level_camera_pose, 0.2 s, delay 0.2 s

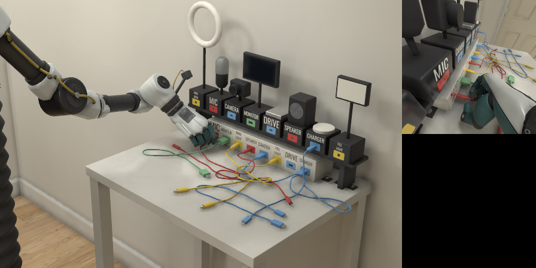R 25 796 1729, 36 88 32, 67 -1 -74, 12, tips 17 28 106, 17 66 108, 6 44 74, -10 41 65, -22 39 59. Base. Camera 809, 0 41 91, 100 -1 0
R506699682536588532567499426012t500500500i500500500m500500500r500500500l500500500 B500500500

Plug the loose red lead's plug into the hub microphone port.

R506699683536588532567499426008t500505500i500495500l501500501
